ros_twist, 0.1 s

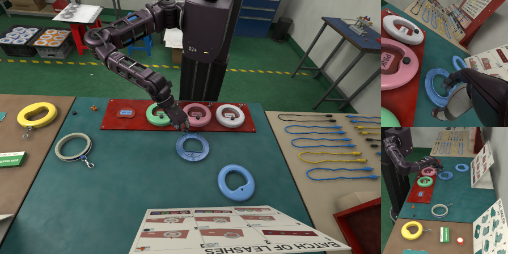R 411 11 76, -1 -1 -100, 21 98 -1, 43, tips 13 12 105, 20 67 105, 5 67 105, -8 34 56, -18 33 50. Base. Camera 864 138 648, -63 -11 -77, -28 95 10

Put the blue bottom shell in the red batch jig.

twist: {linear: {x: 0.035, y: 0.057, z: -0.096}, angular: {x: -0.02, y: 0.03, z: -0.16}}
gripper: {position: 0.042}
thumb: {thumb_x: 0.000, thumb_y: 0.000, thumb_z: 0.000}
index: {index_x: 0.000, index_y: 0.000, index_z: 0.000}
middle: {middle_x: 0.000, middle_y: 0.000, middle_z: 0.000}
ring: {ring_x: 0.000, ring_y: 0.000, ring_z: 0.000}
little: {little_x: 0.000, little_y: 0.000, little_z: 0.000}
cmd_vel: {linear: {x: 0.000, y: 0.000}, angular: {z: 0.00}}
